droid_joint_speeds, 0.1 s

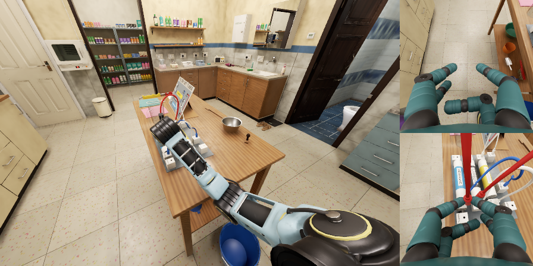R joints 41 2 -24 99 -8 -98 116, 628 -144 192, 70 -16 -70, -14 -99 8, 7, tips 18 -9 130, 19 14 131, -19 35 131, -19 16 114. L joints 107 81 -84 111 -101 74 -59, 541 378 311, 67 0 -74, 0 -100 0, 32, tips 19 24 131, 19 -24 131, -19 -37 131, -19 -22 84. Torso joints 654. Base. Head -29 35. Camera 131 -40 572, 72 -39 -58, -48 -88 0

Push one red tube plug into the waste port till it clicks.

[-0.33, 0.02, -0.03, -0.24, -0.04, 0.44, 0.31, 1.00, 0.000, 0.000, 0.000, 0.000, 0.000, 0.000, 0.000, 0.000, 0.000, 0.000, 0.000, 0.000, -0.01, 0.01, 0.00, 0.00, 0.00, -0.01, 0.00, 0.71, 0.000, 0.000, 0.000, 0.000, 0.000, 0.000, 0.000, 0.000, 0.000, 0.000, 0.000, 0.000, 0.003, 0.000, 0.000, 0.00, 0.00, 0.00]
